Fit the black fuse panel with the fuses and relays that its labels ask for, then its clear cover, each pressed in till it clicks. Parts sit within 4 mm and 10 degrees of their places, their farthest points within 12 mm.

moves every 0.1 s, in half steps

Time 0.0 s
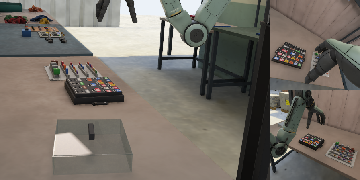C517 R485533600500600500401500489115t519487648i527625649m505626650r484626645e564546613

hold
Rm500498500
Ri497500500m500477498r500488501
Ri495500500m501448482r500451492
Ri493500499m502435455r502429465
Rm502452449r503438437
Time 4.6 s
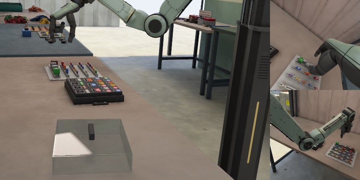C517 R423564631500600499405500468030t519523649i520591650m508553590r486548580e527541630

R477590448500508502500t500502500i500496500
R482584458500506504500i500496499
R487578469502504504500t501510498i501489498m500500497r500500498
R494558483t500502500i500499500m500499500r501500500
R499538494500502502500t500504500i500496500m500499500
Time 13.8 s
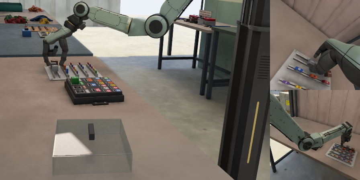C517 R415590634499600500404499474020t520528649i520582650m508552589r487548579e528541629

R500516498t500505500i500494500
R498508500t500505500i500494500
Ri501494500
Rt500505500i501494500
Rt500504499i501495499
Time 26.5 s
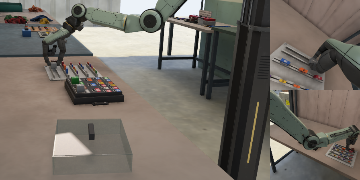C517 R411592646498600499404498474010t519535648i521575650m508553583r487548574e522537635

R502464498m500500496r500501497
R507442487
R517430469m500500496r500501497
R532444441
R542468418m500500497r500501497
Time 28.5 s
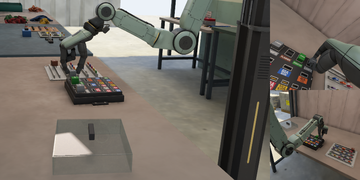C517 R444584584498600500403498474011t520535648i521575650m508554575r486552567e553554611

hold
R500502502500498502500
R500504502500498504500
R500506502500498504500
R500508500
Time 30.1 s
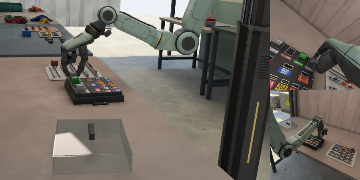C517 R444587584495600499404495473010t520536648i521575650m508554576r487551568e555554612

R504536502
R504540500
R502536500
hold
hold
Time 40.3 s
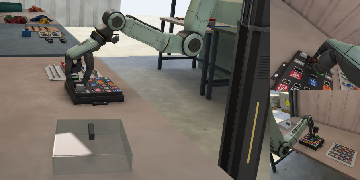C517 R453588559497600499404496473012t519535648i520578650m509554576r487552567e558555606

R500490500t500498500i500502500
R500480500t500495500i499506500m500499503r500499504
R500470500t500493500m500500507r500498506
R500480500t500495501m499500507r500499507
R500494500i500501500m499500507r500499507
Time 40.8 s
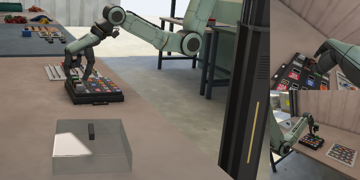C517 R453583559496600499404496473022t519528648i520584650m508554582r487550573e557554606

Rm499501504r500499506
Rm500500503r500498505
R500500502t501504500i500498500m500499505r500499503
R499492510t501507500i501495500
R498486524i500495500
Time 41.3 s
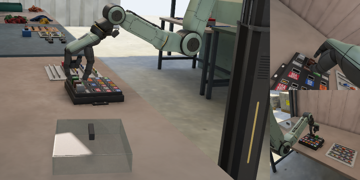C517 R452582560496600499404496473018t519531649i520583650m508552589r487548579e557554606

R495490554500502500500t500505500i500494500
R492498586500504502500t500503499i500497499
R492500602500504502500t500510497i501490497m500500497r500500498
R492502608500504502500t500502499i500498499m500501500r500500501
R490500608500504502500t500506499i501494499m500500498r500500498
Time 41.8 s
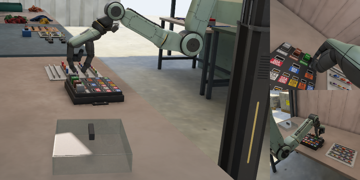C517 R450581583495600498403495476003t520541647i521573648m508552588r487548579e560556612

R492500606502504500500t501509498i501491498m500500496r500500496
R492500606502506500500t501512497i502487497m500500496r500500496
R490502606t500493502i499506502m500500502r500500502
R490500608502504502500t499488503m500499504
R490500608502504502500
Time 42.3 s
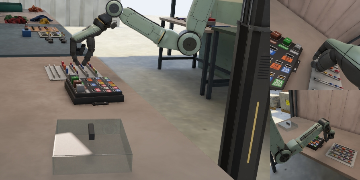C517 R448581612494600499402494480003t520540648i521573649m508552588r487548578e560556619

R492500606500504502500m500500502
R492500606500506502500m500501501
R490502606502506502500
R490504604502504502500
R493516592502504500500
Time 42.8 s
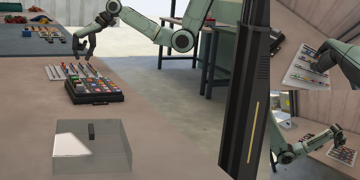C517 R445582641492600498402492484010t520535649i521577650m508553590r487548579e556554626

R493526576502504500500
R496530546
R498526518
R500516502
hold
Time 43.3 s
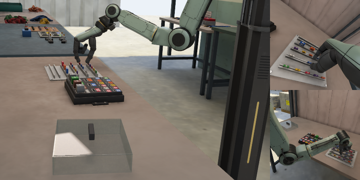C517 R444588653492600499401492485010t520535649i521577650m508553590r487548579e555554629

hold
hold
R500512496t500503500i500498500
R501522494t500506500i501495500
R503524494
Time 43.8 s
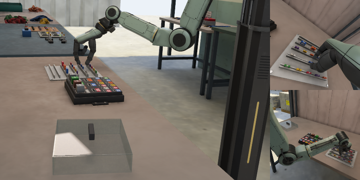C517 R445591652492600499401492485007t520538649i521575650m508553590r487548579e556554629

R502520496t500505500i501495500
R500514498t500505500i500495500
R500508500t500505500i500495500
Rt500505500i500495500
Rt500505500i501495500
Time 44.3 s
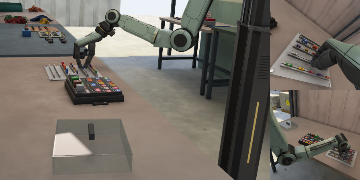C517 R445594651492600499401492485000t520545649i522568650m508553590r487548579e556554628

R500500500t499501500i500498500
Rt500506498i501494498m500500498r500500499
Rt501512495i502488495m500499496r500500496
Rt502516494i503485494
Rm500500496r500500496
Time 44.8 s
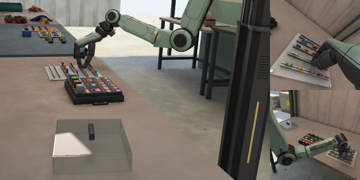C517 R445594651492600499401492485000t520547648i522566650m508552587r487549576e556554628

Ri502485495m500500496r500500497
R500498500m500500496r500500497
R500484500m500500496r500501497
R500468496
R508454477t502515495m500500496r500501497
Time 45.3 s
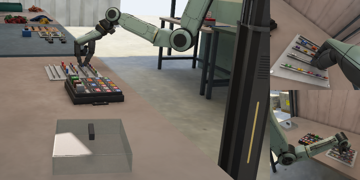C517 R445591651492600499401492485000t520547648i522565650m508552581r487549572e556554628

R516448455
R525462430500498502500m500500497r500501497
R531480410
R533494403498498500500m500501498r500501498
R534498401498498500500
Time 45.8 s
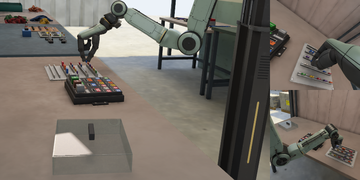C517 R451582631490600499402490484000t520547649i522565650m508553577r487551568e564556622

R533500403498498502500
R533502403498496502500
R533502403
R533502405498498502500
R530508414
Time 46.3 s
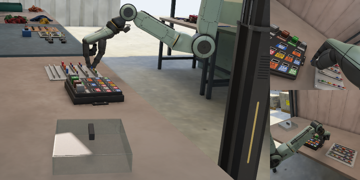C517 R461582604489599499402489483000t520547649i522565650m508553576r487551568e577558617

R525514428498498500500
R514518455
R508522481
R503516494
hold
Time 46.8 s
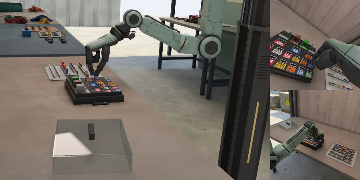C517 R464587594489599498402489482000t520547649i522565650m508553576r487551568e581558617

hold
hold
R500502502497504506500
R500504502497506510500
R502506502497504508500
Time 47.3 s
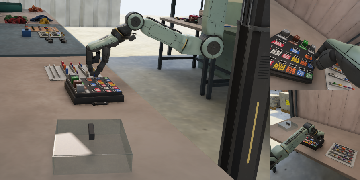C517 R464587594485599497402484485000t520547648i522565650m508553576r487551568e583558617

R502508500
R500510500
R500510500
hold
hold
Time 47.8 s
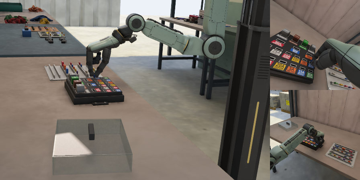C517 R464588594483599496403483485000t519547648i522565650m508553576r487551568e585558617

R500508500500500496500t504523491i504478490m500501500
R500510500503500492500t505528488i506472486r500501500
R500514500503500486500t505529487i505471485
R498518500502500482500i503470485
R498522500502500482500t505528488
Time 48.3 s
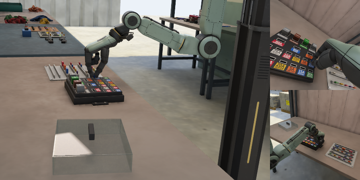C517 R464589594493600497401492485000t519549648i522566650m508554576r486552568e580558617

R500524502503500486500
R502524502
R504524500503500494500t504528488
hold
hold
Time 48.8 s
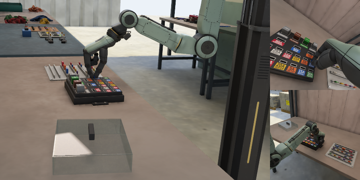C517 R464590594496600498401496485000t519549648i522566650m508554576r486552568e576558616

R502516500t502515495i503484494
R502510500t501500500i501500500
R500504500t500499500i500501500
R500500500
R500498500t500500499i499500500
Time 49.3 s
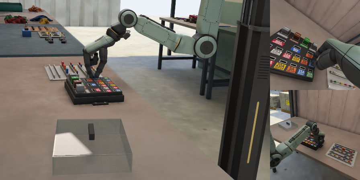C517 R464589594498600499401498485000t519546648i522567650m508554576r486552568e576558616

R500494500t500500499i499501500
R498482504t500496499i499505499m500500501r500500501
R493474511t500491500i498509499m500501504r500498505
R481476534500500502500t500490501i499509500m500499508r500497508
R468482561m500496507r500497508
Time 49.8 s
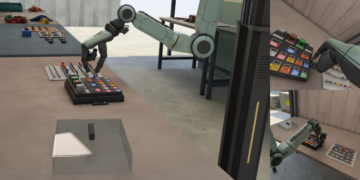C517 R461584599497600499401497485008t519537648i521576650m508554582r487549574e573558616

R458490578500500502500m500498507r500499506
R454496586500500502500m500499505r500500504
R453498588m500500503r500500503
R454500586502500504500m500500503
R454500586m500501502
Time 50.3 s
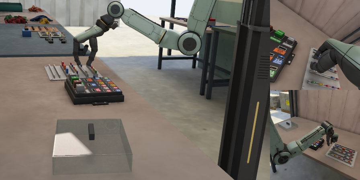C517 R449584623495600498401495485010t519535649i521577650m508551588r487548579e562556620

R454500586502500504500
R453500588502502504500
R456504586502502504500
R461508577
R468514561502500502500
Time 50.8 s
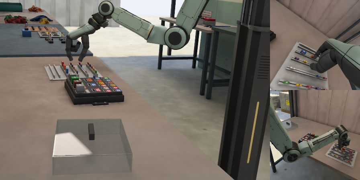C517 R437585645493600499401492485010t519535649i521577650m508552590r487548579e550552628

R478520536
R490520517
R498512504
hold
R502502498
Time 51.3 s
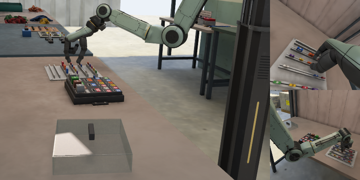C517 R434588649492600499401492485010t519535649i521577650m508552590r487548579e547551630

hold
hold
hold
R500510496t500503500i500496500
R501522492t500505500i500495500
R501524494i500494500
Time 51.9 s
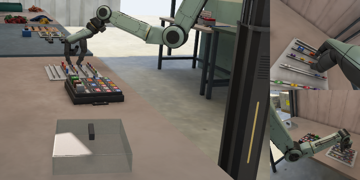C517 R435591648492600499401492485007t519538649i521575650m508552590r487548579e548551629

R500520498t500504500i501494500
R500514500t500504500i501494500
R500508500t500504500i501494500
Rt500504500i500494500
Rt500504500i500494500
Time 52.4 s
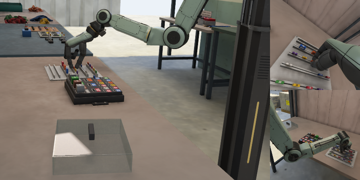C517 R435594648492600499401492485000t519544649i522566651m508552590r487548579e549552629

Rt500505500i500497500
Rt500505498i501493497m500500499
Rt501510496i502489495m500500496r500500497
Rt502515494i503483493r500500496
Ri503485494m500500496
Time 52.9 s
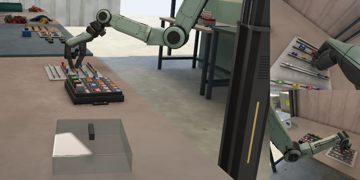C517 R435594648492600499401492485000t519545648i522564650m508553586r487549577e549552629

Rm500500496r500500497
R500496500m500500496r500500497
R500484500m500500496r500500497
R502470496m500500496r500501497
R510454481m500500496r500501497
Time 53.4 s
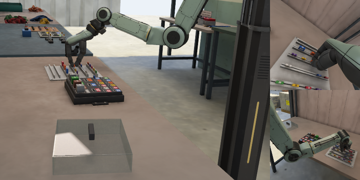C517 R435591648492600499401492485000t519546648i523564650m508553581r487549572e548552629

R520448460
R532462435502500498500m500501497r500501497
R542482418
R545494410500498496500
R547498410500498496500r500501498
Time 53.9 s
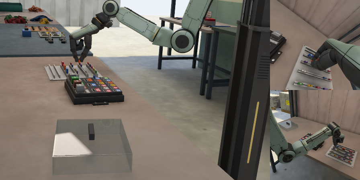C517 R444582629493600501401493485000t519546648i523564650m508554576r487550569e557555622

R545500412
R545502410500500496500
R547500410
R547500410500498496500
R545502410500498496500
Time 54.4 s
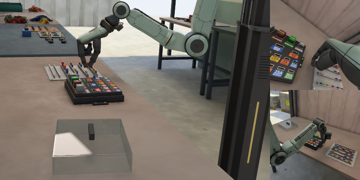C517 R457582605495600502401496485000t519546648i523564650m508554576r487551567e569557617

R543502412500498496500
R540508421t503514495r500501500
R532512437500500498500
R522520460500500498500
R510522483
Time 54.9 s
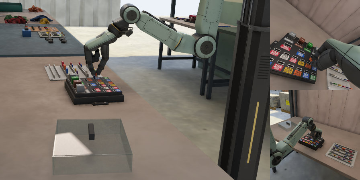C517 R466585586497600503401498484000t520546648i523564650m508554576r487552567e575558615

R500514496
hold
hold
hold
R504502502499504506500
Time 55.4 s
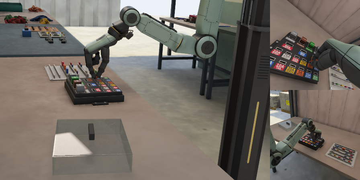C517 R467587585498600503401498484000t520546648i523564650m508554576r487552567e575558615

R506504503499506512500
R504508502
R502508500
R500510500
R500510500500500500500
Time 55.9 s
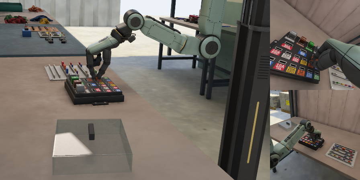C517 R467588586492600502401493487000t520546648i523564650m508554576r487552567e579558616

hold
hold
hold
R502508500500500498500t503516495i502482493
Rt505525490i504473487r500499501
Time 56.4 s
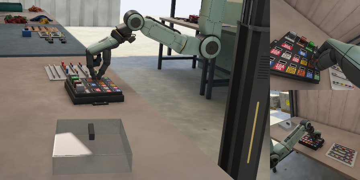C517 R467589586492600502401492487000t520546648i523564650m508554576r487552567e580558616

R502514500501500494500t505527489i505471486
R502518502501500492500
R502522502501500492500
R504524500
R504524500502500496500
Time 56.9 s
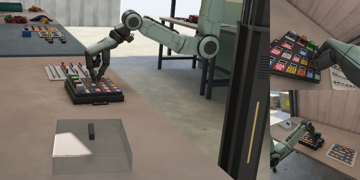C517 R467590586495600502401496487000t519547648i522564650m508554576r487551568e578558616

R504524502t504527488i506470485r500501499
hold
hold
R502518502t503520492i504476490m500501499
R502510502t502513495i503483493
R502504500t502509497i502487495
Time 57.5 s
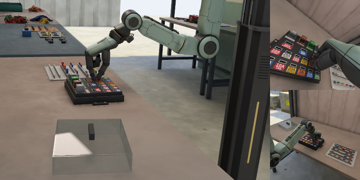C517 R467589586496600503401496487000t519547648i523564650m508554576r487552567e578558616

R500500500t501506498i501490496
R500494500t501505499i501493498
R502488500500500498500t501504499i501495498m500499501r500499501
R500488500t501503499i500496499m500499503r500499503
Ri500496499m500499504r500498504
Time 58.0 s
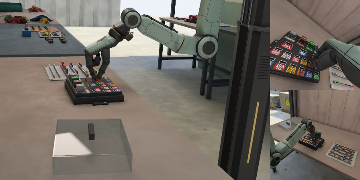C517 R467588586497600503401497487000t519546648i523563650m508554576r487551568e576558615

Rt501501500i500498500m500499505r500499504
Ri500499500m500499505r500499504
Rt500502500i500496499m500499505r500499504
R502506500t500504499i501494498
R502512500t500505499i501494498
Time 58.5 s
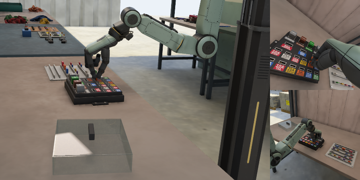C517 R467588586497600503401497487000t519547648i522562650m508552584r487549574e576558615

R502516500
R504522500t501505499r500500501
R504526500
R504528502m500500501
hold
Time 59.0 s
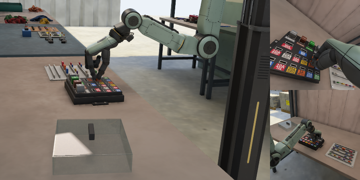C517 R467589585496600503401496487000t519547648i522562650m508552584r487549576e577558616

hold
hold
R502518502t501502499i501497499
R502512502t500501500i500501500
R500506500t500499500
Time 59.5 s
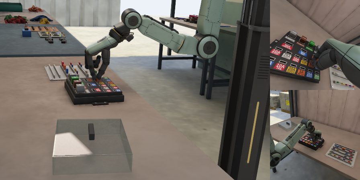C517 R467589585497600503401497487000t519547648i523563650m508552585r487549576e577558615

R500500500t500499500
R500498502t500498500i500501500
R500496502i500501500
R497484508t500495500i499506499
R490474517t500491500i498511499m500500502r500500502
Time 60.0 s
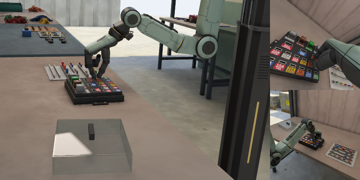C517 R467587586497600503401498487000t518544648i522565650m508552585r487549576e576558615

R474478546500500502500t501490500i498512500m500500503r500499503
R459488574498500502500t501494501i499508501r500499503
R451494592498500504500m500500502
R447498597r500500501
R447500597500500504500m500500501r500500501
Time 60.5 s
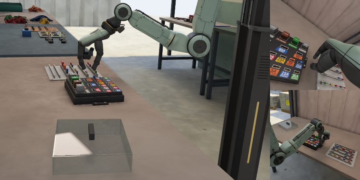C517 R456583606495600501401496487010t519535649i521577650m508552589r487548579e568557617

R449500598498500504500
R449500598498500504500
R447500595500500504500
R451506588500500504500
R461514577
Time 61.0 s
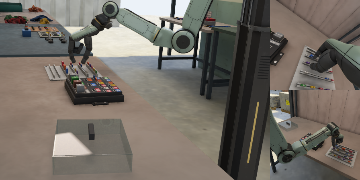C517 R441584632492600499401492486010t519535649i521577650m508552589r487548580e555554623

R475520550
R488522523502500502500
R497514506
hold
R500500498
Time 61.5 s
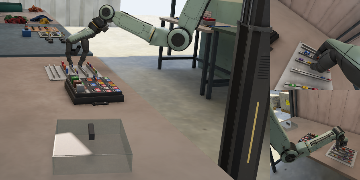C517 R438588639492600499401491486010t519535649i521577650m508552589r487548580e552553626

hold
hold
hold
R502512496t500505500i500496500
R503522492t500507500i501494500
R501524494i501494500
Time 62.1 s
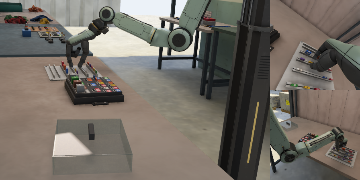C517 R438591638492600499401491486005t519539649i521574651m508552589r487548580e553554625

R500522498t500506500i501494500
R500516500t500506500i500494500
Rt500506500i500494500
R500502500t500506500i501494500
Rt500504498i501496498
